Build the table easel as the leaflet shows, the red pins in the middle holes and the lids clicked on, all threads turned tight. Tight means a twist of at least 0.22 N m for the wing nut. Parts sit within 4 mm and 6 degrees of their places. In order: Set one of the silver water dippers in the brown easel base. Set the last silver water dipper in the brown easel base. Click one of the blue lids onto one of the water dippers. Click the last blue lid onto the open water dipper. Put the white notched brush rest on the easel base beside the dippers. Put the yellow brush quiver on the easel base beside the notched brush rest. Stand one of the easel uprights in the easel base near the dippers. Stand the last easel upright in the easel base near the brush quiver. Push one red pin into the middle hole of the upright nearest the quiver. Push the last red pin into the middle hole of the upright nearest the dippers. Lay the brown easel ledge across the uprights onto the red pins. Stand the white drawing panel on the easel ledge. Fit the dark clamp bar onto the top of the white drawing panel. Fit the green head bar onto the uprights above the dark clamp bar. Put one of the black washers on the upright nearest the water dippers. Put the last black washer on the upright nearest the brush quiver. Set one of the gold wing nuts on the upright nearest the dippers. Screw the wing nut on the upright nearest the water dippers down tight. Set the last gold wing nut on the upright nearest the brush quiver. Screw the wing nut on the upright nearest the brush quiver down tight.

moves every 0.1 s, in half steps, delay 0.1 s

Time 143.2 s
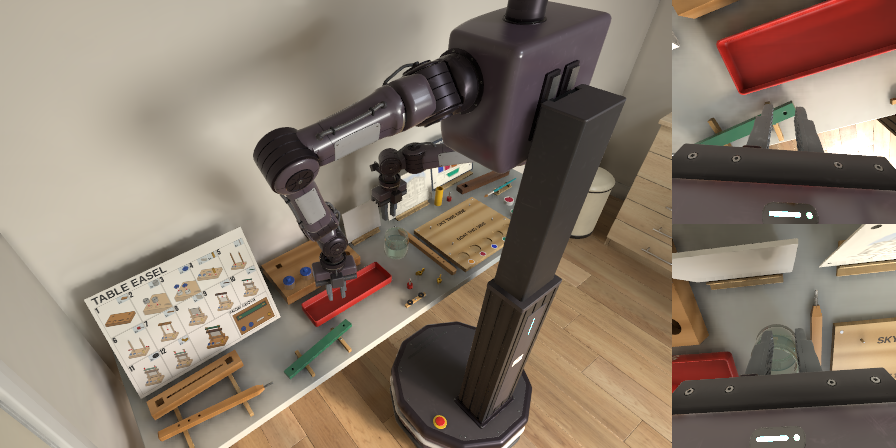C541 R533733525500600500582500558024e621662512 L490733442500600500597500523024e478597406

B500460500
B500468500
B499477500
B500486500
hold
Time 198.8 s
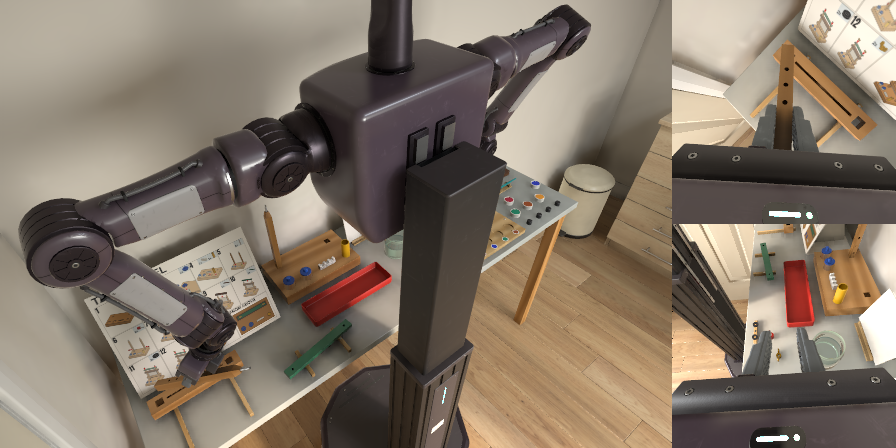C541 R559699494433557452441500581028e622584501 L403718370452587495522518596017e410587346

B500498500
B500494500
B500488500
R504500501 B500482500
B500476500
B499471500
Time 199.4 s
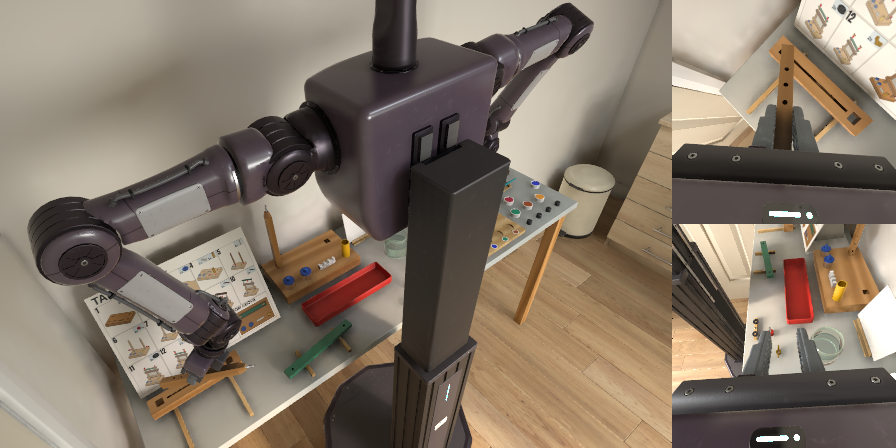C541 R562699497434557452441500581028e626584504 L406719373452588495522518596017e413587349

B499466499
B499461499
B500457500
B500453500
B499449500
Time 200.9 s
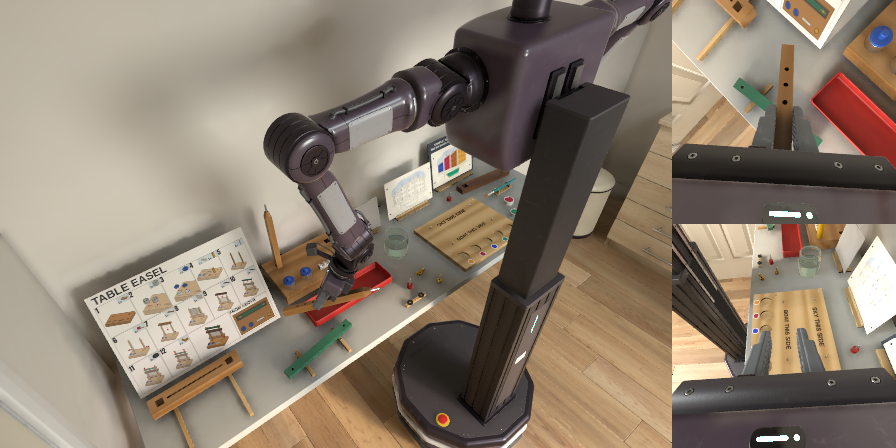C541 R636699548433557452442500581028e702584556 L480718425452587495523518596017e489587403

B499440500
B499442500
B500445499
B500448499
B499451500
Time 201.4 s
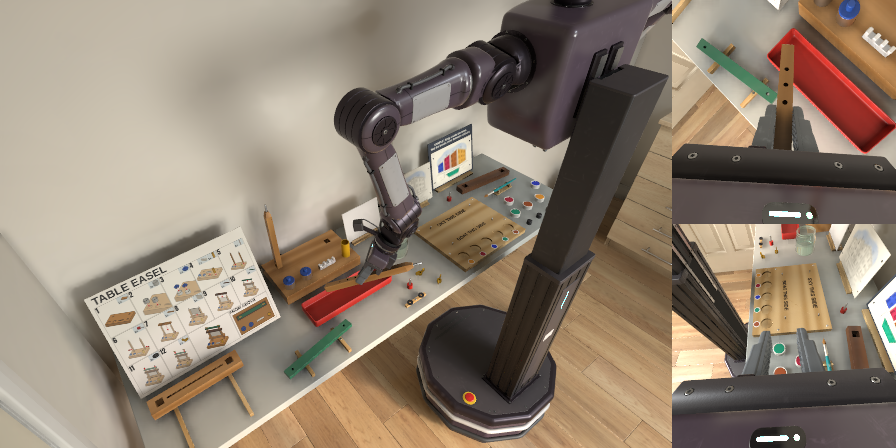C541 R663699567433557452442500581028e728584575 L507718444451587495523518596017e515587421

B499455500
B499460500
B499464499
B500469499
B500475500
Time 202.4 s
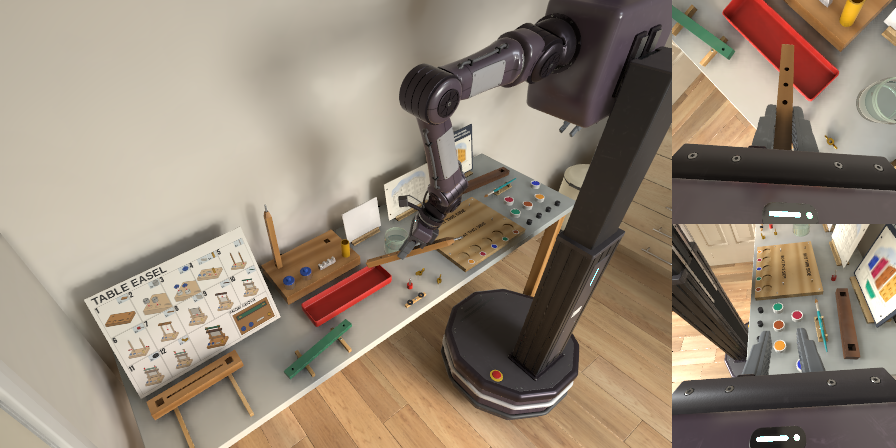C541 R689699585433557453442500581028e752584591 L533718462451587495523518596017e538587438

hold
hold
hold
hold
L490486511492512499500
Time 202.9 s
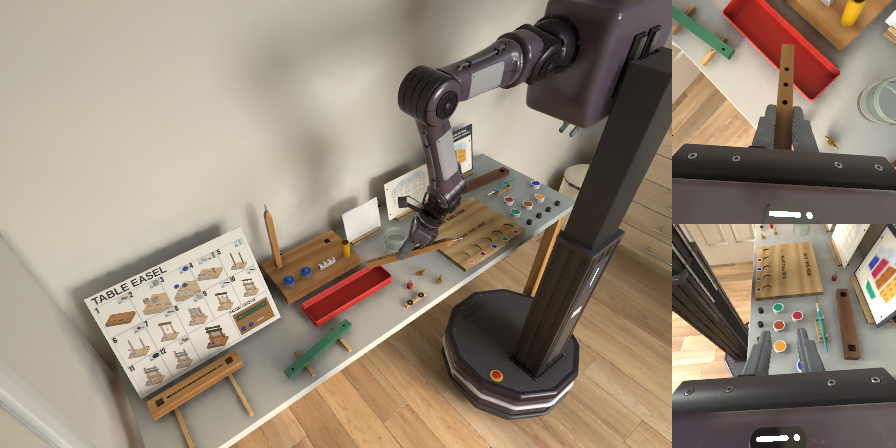C541 R689699585433557453442500581028e752584591 L532718462452587495523518596017e538587438

L476476521482524498500
L470474526478528497500
L470474526480530497500
L471474524480530497500
L471478524478528497500
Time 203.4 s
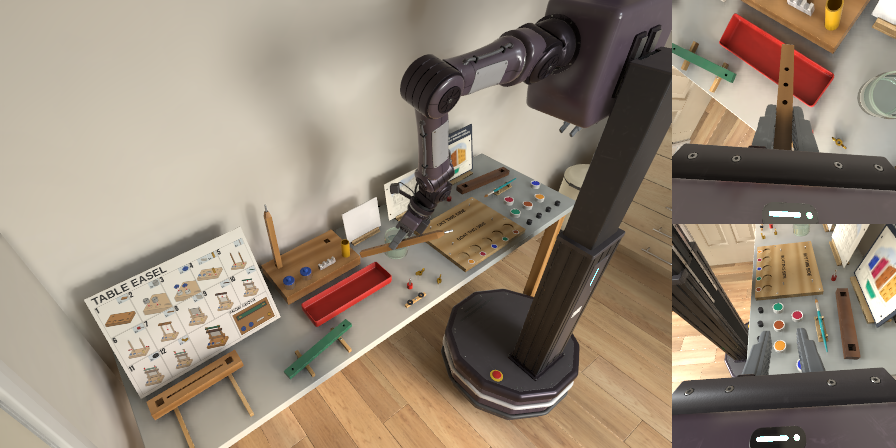C541 R689699585433557453442500581028e752584591 L526713468452587492542531585017e539583437

L471482524478528497500
L471486524480528497500
L471490524480528497500
L470492526478528497500
L470496526479528495500
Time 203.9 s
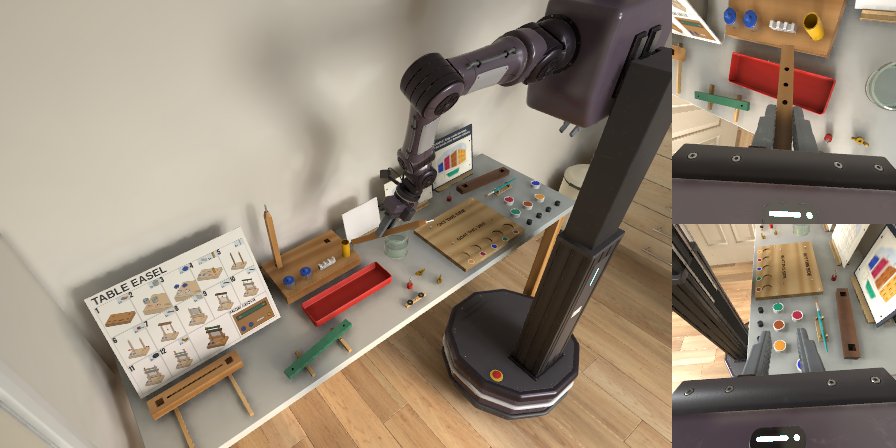C541 R689699585433557453442500581028e752584591 L517708476452587487566546560017e538585438

L470498526480526495500
L472500526480526495500
L473498524479528495500
L473498524479528495500
L470498526479528495500
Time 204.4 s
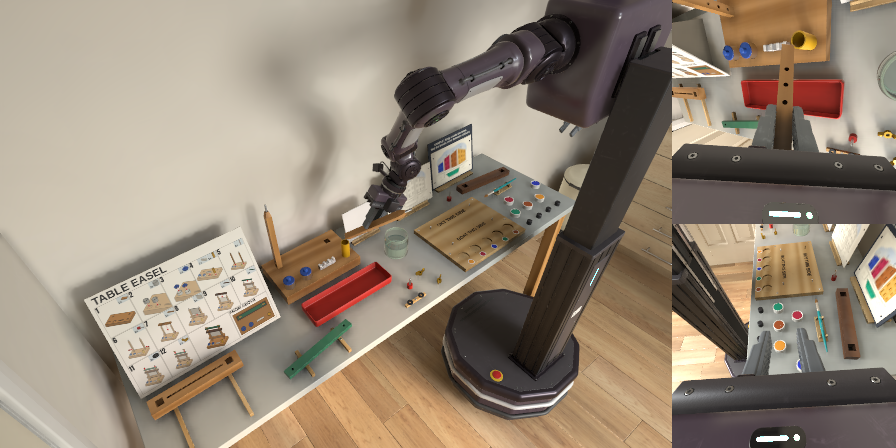C541 R689699585433557453442500581028e752584591 L508708483452586483581551530017e536592442

L470498526479528495500
L471500524481528493500
L473500524481528493500
L473498524479528493500
L472498526479528493500
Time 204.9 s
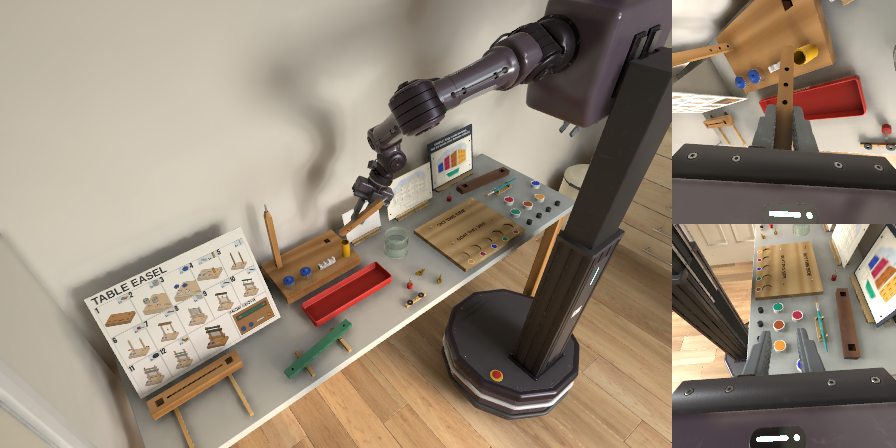C541 R689699585433557453442500581028e752584591 L500708491452585479588548496017e534600447

L470498526479528493500
L471498524479528493500
L471498524479526493500
L472500526480526491500
L472504526480528491500
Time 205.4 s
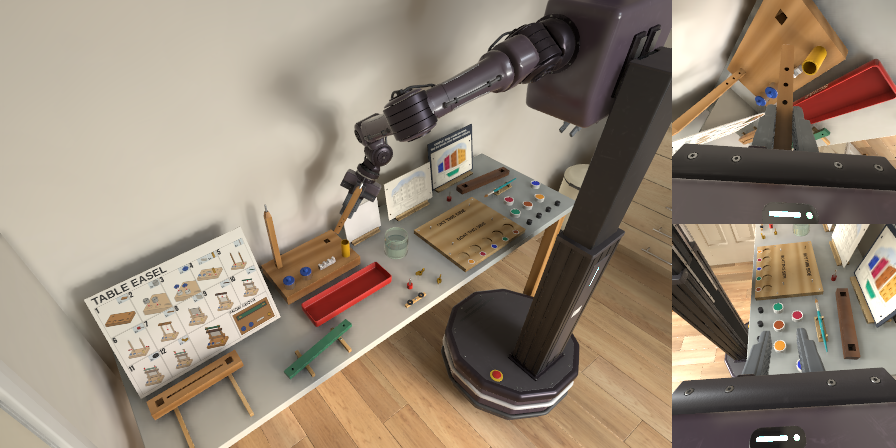C541 R689699585433557453442500581028e752584591 L491708498453584474586537464017e532607455

L471508524480528491500
L471512524480526491500
L473516524480526491500
L472522526480528491500
L470526526480528491500
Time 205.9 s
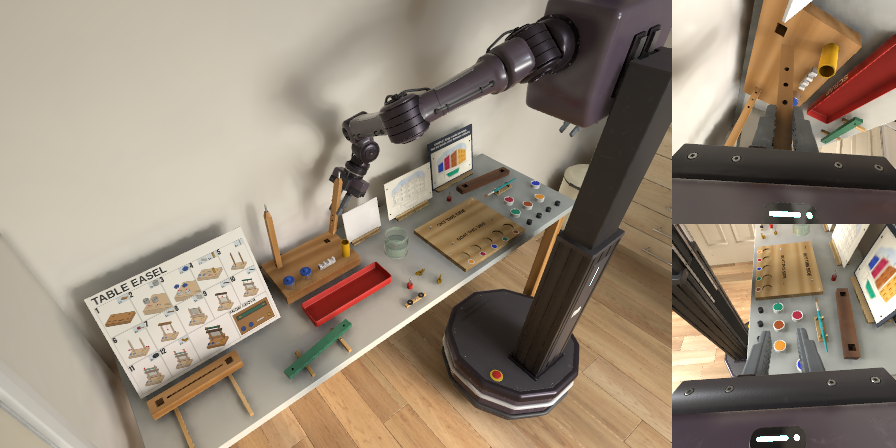C541 R689699585433557453442500581028e752584591 L483712506453583470575519437017e530614466

L473524523482526492500
L485514514489516494500
hold
hold
L501498496
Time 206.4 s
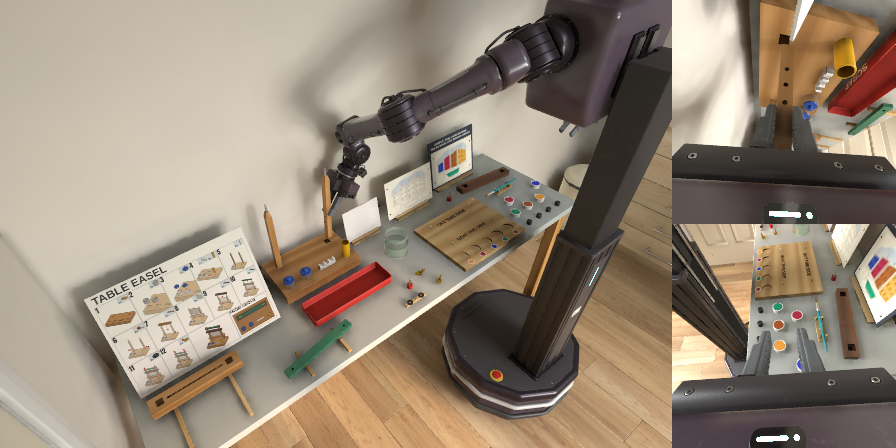C541 R689699585433557453442500581028e752584591 L478717510453582468565507425017e530617472

L501500498
L494508504496506499500
L486514510491512495500e499506534
L485512512491512495500
L490508509492510497500
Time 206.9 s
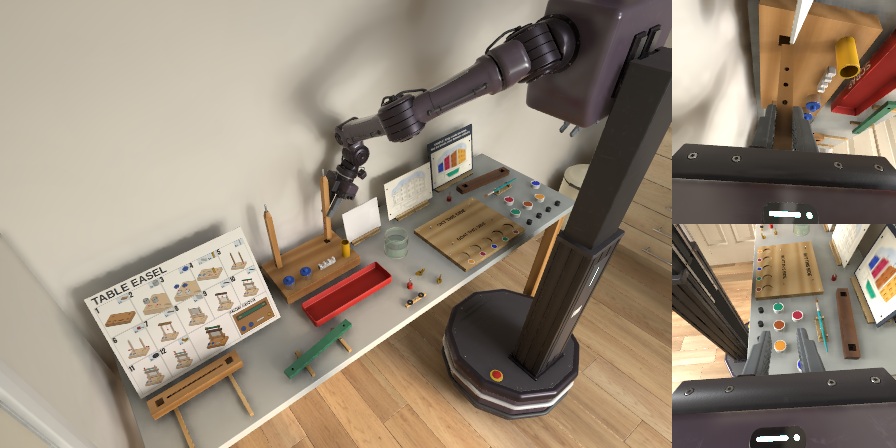C541 R689699585433557453442500581028e752584591 L477718511453582467562504422017e530617475

L497504503496506499500
hold
hold
L501498496
hold
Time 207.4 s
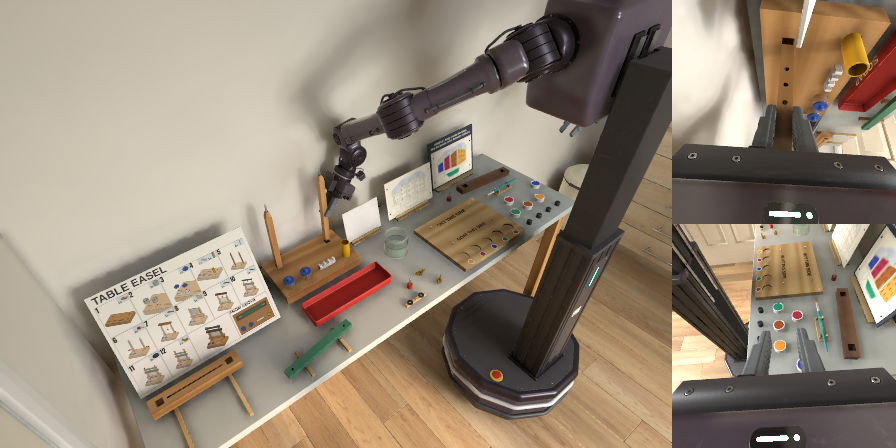C541 R689699585433557453442500581028e752584591 L475720512453582467558500419017e530618478

hold
L501506498
L502512501
L502512501500502500500
L502510501
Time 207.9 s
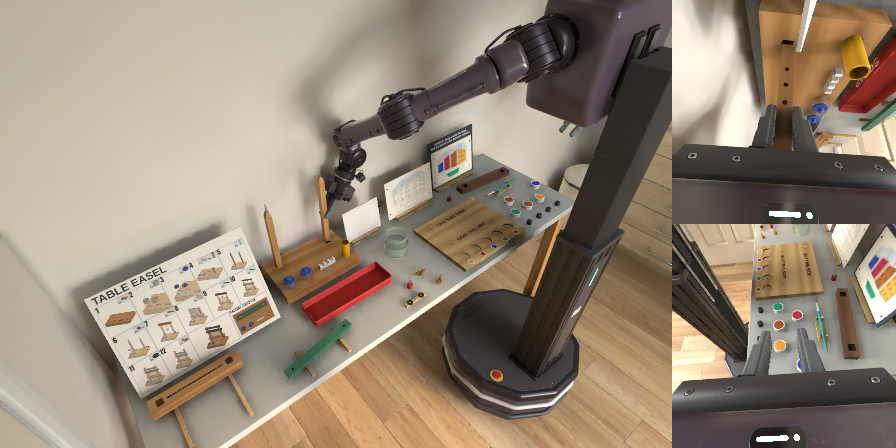C541 R689699585433557453442500581028e752584591 L475722513453582467558500418017e531619479

L501510498
L501510498
L501506498
hold
hold
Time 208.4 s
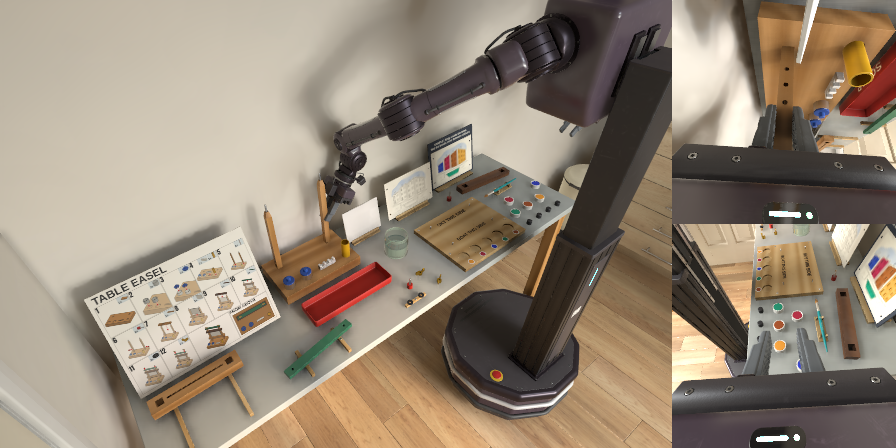C541 R689699585433557453442500581028e752584591 L475724513453582467558500418017e531620480

L503504499
L501512498
L501514498
L501514498
L501514498
L503514499
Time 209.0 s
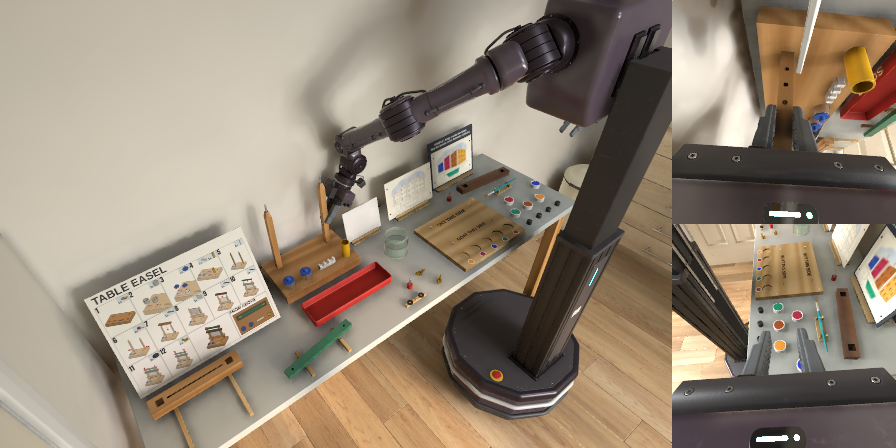C541 R689699585433557453442500581028e752584591 L475727513453582467558500418017e532622481

L503514499
L501512498
L501506498
hold
L501504498500500500500
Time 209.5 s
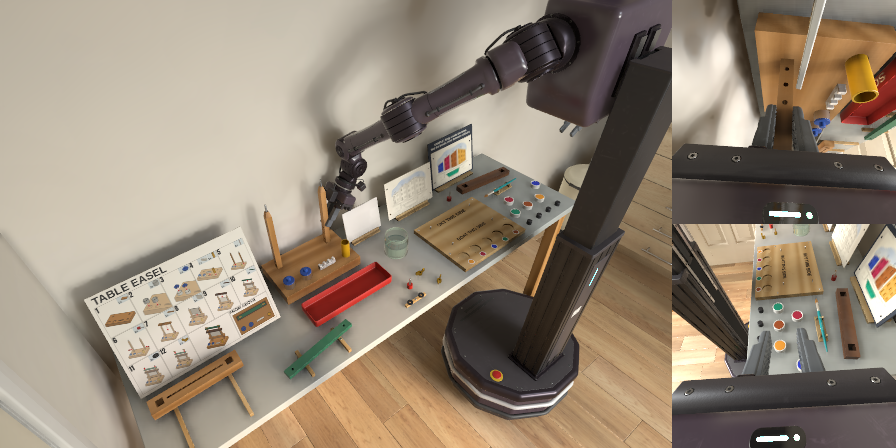C541 R689699585433557453442500581028e752584591 L475730513453582467558500418017e533624483

hold
hold
L501502498
L501502498500500500511
hold
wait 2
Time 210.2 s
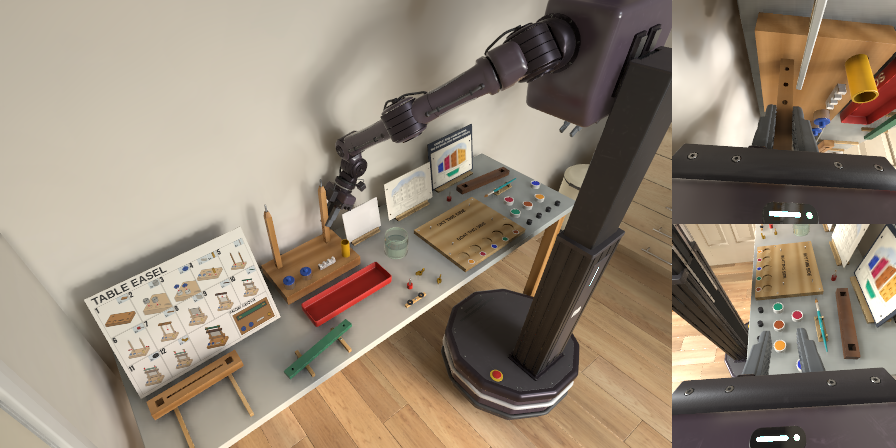C541 R689699585433557453442500581028e752584591 L475730513453581466558500418017e533624483

hold
L501498498
L504494499
L514482507
L525472515
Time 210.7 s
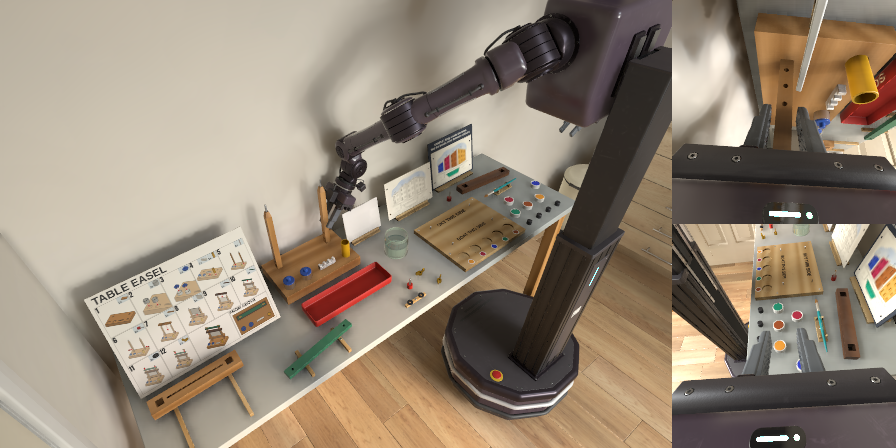C541 R689699585433557453442500581028e752584591 L476730513453581466558500418028e533623482

L530468519
L528468518
L518480510
hold
hold
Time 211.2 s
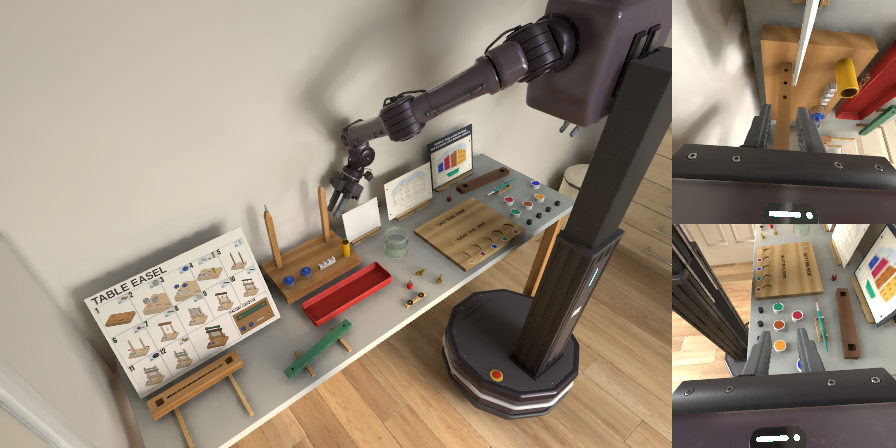C541 R689699585433557453442500581028e752584591 L482723517453581467558500418028e532621481

hold
hold
hold
hold
R462518493504502493495
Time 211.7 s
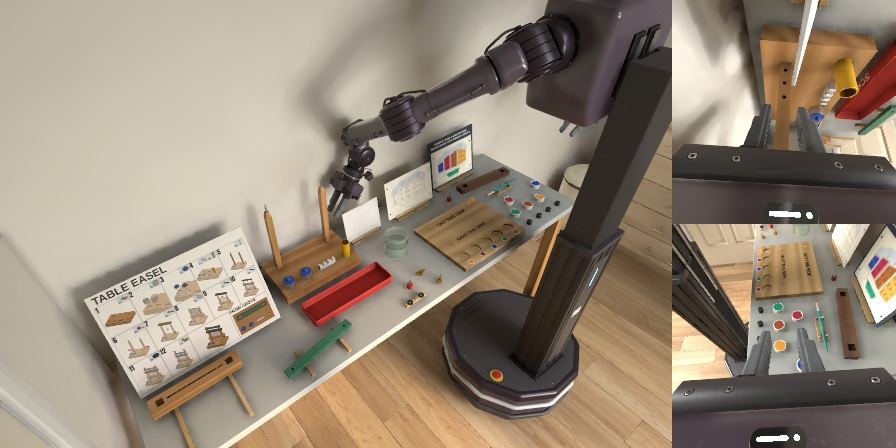C541 R689699585433557453442500581028e752584591 L482724517453581466558500418028e532622481

R422536488506506487500
R406540485508506484500
R408540485508506484500
R409540488508506484500
R412540486508506484500
